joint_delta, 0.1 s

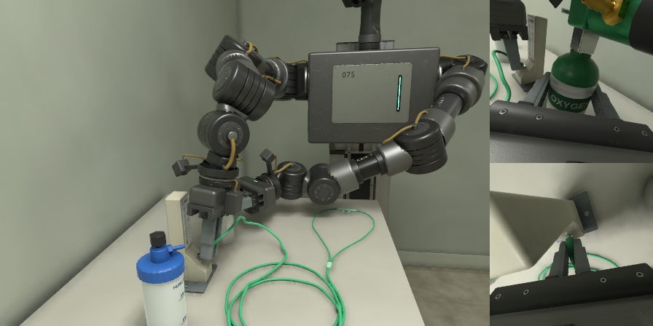R joints 103 14 -128 46 -70 22 43, 711 -325 908, 13 -14 -98, -98 16 -16, 11. L joints 68 -23 -112 62 27 -42 -104, 556 -354 932, 71 -71 -5, -71 -71 -1, 63. Torso joints 668. Camera 1290 -133 1229, -94 -20 -26, -19 98 -4

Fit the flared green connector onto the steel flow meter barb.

R472423357354503681382490 L500498502496495502501491 T498
